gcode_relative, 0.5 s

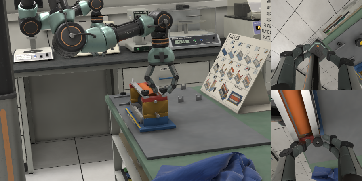R 414 -334 972, 0 0 -100, 94 -33 0, 31, tips 0 -24 145, 12 24 146, -12 24 146. L 380 333 1017, 0 0 -100, 59 -81 0, 32, tips 0 25 146, 12 -24 147, -12 -24 147. Base. Camera -188 -1747 1332, 33 92 -23, 94 -35 -5

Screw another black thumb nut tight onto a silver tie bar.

T1 G91 G1 X1.1 Y-1.4 Z0.3 A0.1 B0.0 C60.6 S31.2
T2 G91 G1 X0.0 Y0.0 Z0.0 A0.0 B0.0 C0.0 S32.3
